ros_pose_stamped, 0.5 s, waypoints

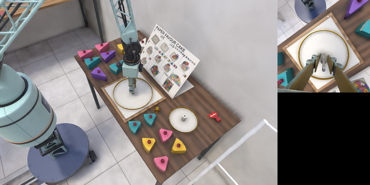R 630 -188 67, 0 0 -100, 68 73 0, 33. Base. Camera 265 -797 971, 33 49 -80, 83 -56 0
pose: {position: {x: 0.6297, y: -0.1884, z: 0.0670}, orientation: {x: -0.366, y: -0.931, z: -0.001, w: 0.001}}
gripper: {position: 0.0335}
base: {forward: 0.0000, left: 0.0000, turn_left: 0.000}

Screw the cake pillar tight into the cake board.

pose: {position: {x: 0.6293, y: -0.1886, z: 0.0680}, orientation: {x: -0.265, y: -0.964, z: -0.001, w: 0.001}}
gripper: {position: 0.0000}
base: {forward: -0.0006, left: 0.0000, turn_left: 0.000}
